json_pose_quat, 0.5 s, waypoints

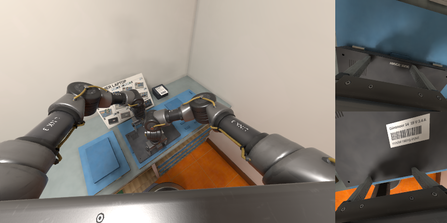R 399 46 876, 0 0 -100, 55 -84 0, 109. L 570 150 878, 0 0 -100, 54 -84 0, 110. Base. Camera 124 -11 1592, 63 -3 -78, -5 -100 0
{"right": {"position": [0.399, 0.046, 0.876], "rotation": [0.002, -0.959, -0.285, -0.002], "gripper": 0.109}, "left": {"position": [0.570, 0.150, 0.878], "rotation": [0.002, -0.959, -0.282, 0.000], "gripper": 0.110}, "base": [0.000, 0.000, 0.000]}

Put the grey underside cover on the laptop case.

{"right": {"position": [0.400, 0.046, 0.867], "rotation": [0.001, -0.959, -0.284, -0.002], "gripper": 0.110}, "left": {"position": [0.570, 0.151, 0.867], "rotation": [0.000, -0.959, -0.282, 0.002]}}
